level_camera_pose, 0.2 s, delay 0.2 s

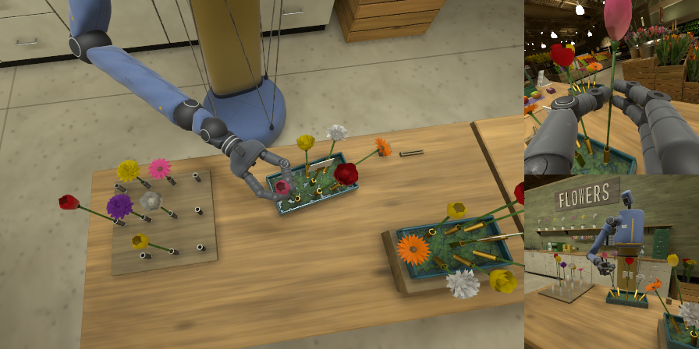R 56 699 216, 75 0 -66, -63 28 -72, 0, tips 0 -12 176, 15 10 178, -15 10 178. Base. Camera 1711, -1 94 35, 100 1 0
R514675304575500434437528428000t500500500i500500500m500500500 B500500500

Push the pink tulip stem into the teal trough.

R515676304575500434437528428000t500512495i500489495m500489495
